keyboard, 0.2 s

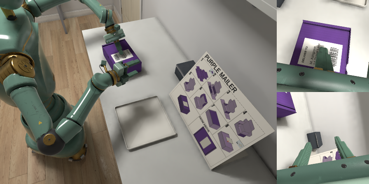R -10 649 662, 76 15 63, 15 -99 6, 60. L -98 722 858, 37 78 -50, -88 14 -44, 0. Base. Camera 828, 0 79 62, 100 0 0

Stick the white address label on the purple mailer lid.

R> s1 L> a18 f7 s9
